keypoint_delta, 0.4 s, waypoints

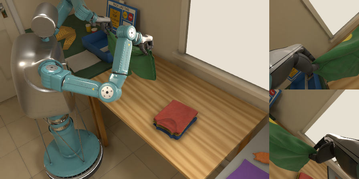R 29 613 1042, 16 98 13, 74 -21 64, 0, tips 16 38 124, 17 57 125, 7 45 63. L -204 613 1312, 16 98 13, -75 21 -63, 0, tips 16 -39 123, 17 -56 124, 7 -45 63. Base. Camera 989, -4 64 77, 100 7 0

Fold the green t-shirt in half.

R510502507t500509497i500492497m500500500 L516501511498501500498501500t500494498i501506498m500500500
